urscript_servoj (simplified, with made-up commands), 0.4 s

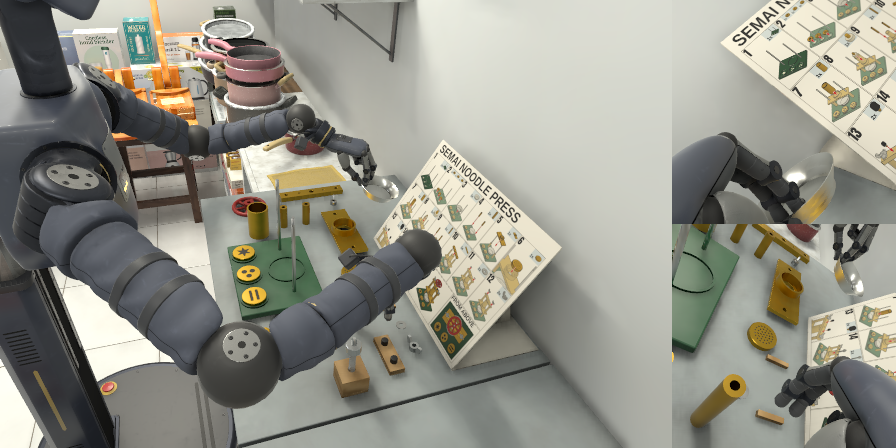R joints 64 56 -65 85 104 -67 -53, 558 -267 91, 0 0 -100, 29 96 0, 62, tips 15 8 125, 24 85 126, 6 85 126, -10 40 66, -21 39 60. L joints 43 29 -35 92 45 -53 3, 670 126 117, 32 -19 -93, -79 49 -37, 0, tips 15 -39 124, 25 -52 125, 6 -53 125, -10 -41 58, -21 -40 52. Torso joints 641. Base. Camera 224 -850 726, 29 76 -57, 94 -34 4
right: servoj([1.1243, 0.9794, -1.1415, 1.4864, 1.8235, -1.1732, -0.9184])
right: rq_move(90)
right: set_thumb([0.015, 0.008, 0.125])
right: set_index([0.024, 0.085, 0.126])
right: set_middle([0.006, 0.085, 0.126])
right: set_ring([-0.010, 0.040, 0.066])
right: set_little([-0.021, 0.039, 0.060])
left: servoj([0.7499, 0.5143, -0.6138, 1.6058, 0.7834, -0.9285, 0.0488])
left: rq_move(255)
left: set_thumb([0.015, -0.039, 0.124])
left: set_index([0.025, -0.052, 0.125])
left: set_middle([0.006, -0.053, 0.125])
left: set_ring([-0.010, -0.041, 0.058])
left: set_little([-0.021, -0.040, 0.052])
set_torso([0.641])
set_base([0.000, 0.000, 0.0000])

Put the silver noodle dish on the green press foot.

right: servoj([1.1241, 0.9801, -1.1414, 1.4876, 1.8234, -1.1727, -0.9180])
right: rq_move(89)
right: set_thumb([0.016, 0.009, 0.125])
right: set_middle([0.006, 0.086, 0.126])
left: servoj([0.7652, 0.4531, -0.6808, 1.9686, 0.6119, -1.3393, 0.3826])
left: rq_move(254)
left: set_thumb([0.019, -0.065, 0.112])
left: set_index([0.021, -0.040, 0.119])
left: set_middle([0.005, -0.041, 0.118])
left: set_ring([-0.010, -0.042, 0.056])
left: set_little([-0.021, -0.041, 0.051])
set_base([0.000, 0.000, 0.0001])
